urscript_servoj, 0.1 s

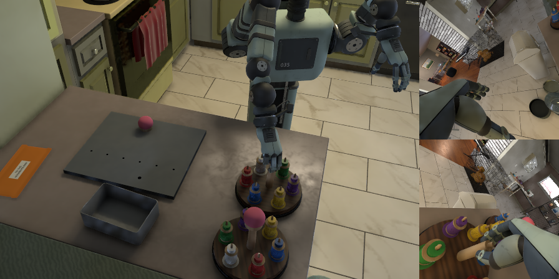R joints 145 -10 -12 97 -18 -9 6, 600 -182 114, 2 2 -100, 100 7 3, 11, tips 13 27 104, 20 52 105, 5 50 105, -8 37 47. L joints 169 23 49 111 67 -28 2, 446 168 280, 0 0 -100, -96 -29 0, 81, tips 13 10 103, 18 -89 104, 3 -89 105, -11 -90 102. Torso joints 718. Base. Camera 1383 -436 910, -75 7 -66, 9 100 0
servoj([2.5394, -0.1737, -0.2021, 1.6974, -0.3064, -0.1602, 0.1122]) # right
rq_move(219) # right
set_thumb([0.013, 0.027, 0.104]) # right
set_index([0.020, 0.052, 0.105]) # right
set_middle([0.005, 0.050, 0.105]) # right
set_ring([-0.008, 0.037, 0.047]) # right
servoj([2.9563, 0.3930, 0.8519, 1.9453, 1.1656, -0.4820, 0.0305]) # left
rq_move(0) # left
set_thumb([0.013, 0.010, 0.103]) # left
set_index([0.018, -0.089, 0.104]) # left
set_middle([0.003, -0.089, 0.105]) # left
set_ring([-0.011, -0.090, 0.102]) # left
set_torso([0.718])
set_base([0.000, 0.000, 0.0000])

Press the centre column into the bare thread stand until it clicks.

servoj([2.5357, -0.1738, -0.2019, 1.6992, -0.3055, -0.1542, 0.1113]) # right
rq_move(255) # right
set_thumb([0.013, 0.028, 0.104]) # right
set_index([0.020, 0.051, 0.105]) # right
set_ring([-0.008, 0.036, 0.047]) # right
